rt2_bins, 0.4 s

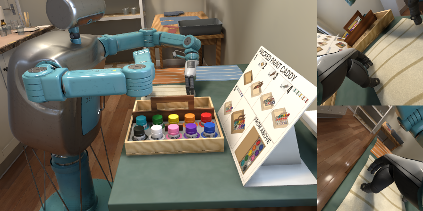R 350 207 22, 0 2 -100, -7 100 2, 46, tips 15 16 124, 21 78 125, 4 77 125. L 552 222 21, 0 -2 -100, -8 100 -2, 46, tips 15 -16 124, 21 -78 126, 4 -78 125. Base. Camera 653 -979 518, -19 89 -42, 98 17 -7

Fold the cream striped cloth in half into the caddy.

0 128 128 124 128 128 128 131 128 128 128 128 128 128 128 128 128 128 128 123 128 128 128 133 128 128 128 128 128 128 128 128 128 128 128 128
